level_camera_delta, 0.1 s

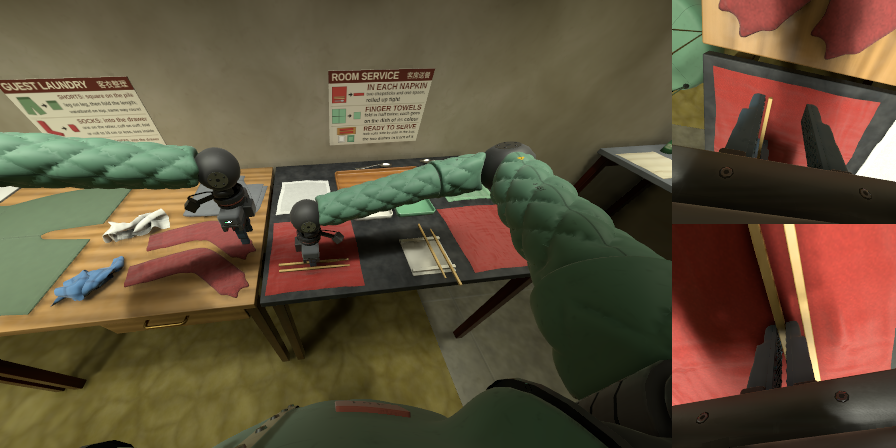R -74 618 420, 0 100 0, 11 0 -99, 6. L -247 471 411, 1 100 1, -11 -1 99, 35. Base. Head -7 46. Camera 1432, 0 72 69, 100 0 0

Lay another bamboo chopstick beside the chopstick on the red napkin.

R500500500501500500503 L500500500500500500500 B500500500 E500500
